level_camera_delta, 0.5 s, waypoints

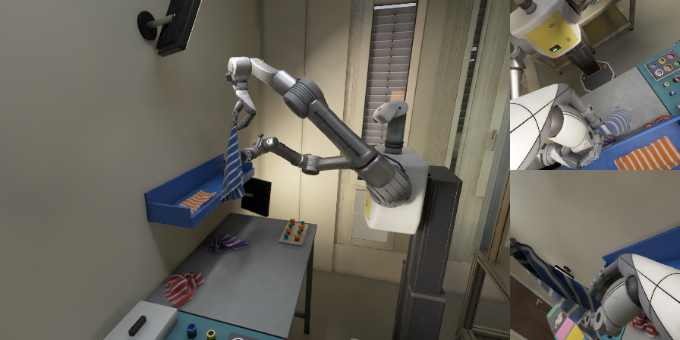R -65 320 1245, 8 20 -98, -100 -1 -8, 26, tips 15 30 134, 25 72 135, 6 72 135, -11 73 131. L -82 149 1169, -53 84 10, -83 -53 16, 0, tips 18 -45 135, 26 -56 136, 7 -53 136, -11 -52 132. Base. Camera 831, 0 28 96, 100 1 0

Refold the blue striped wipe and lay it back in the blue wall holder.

R514513448501494499500t500500500i500500500r500500500 L500500499500500500500t502477491i496513495m499508496r500500500 B500500500
